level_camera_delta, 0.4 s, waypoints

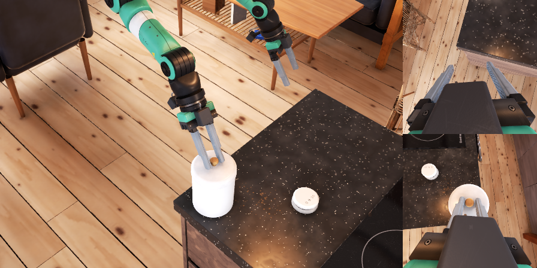R 27 850 728, 33 82 -46, -81 0 -59, 26. L 279 949 1173, 43 88 -20, -42 0 -91, 80. Base. Camera 1013, 0 72 69, 100 0 0

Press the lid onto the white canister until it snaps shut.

R495489507500500500534 L500500500 B500500500
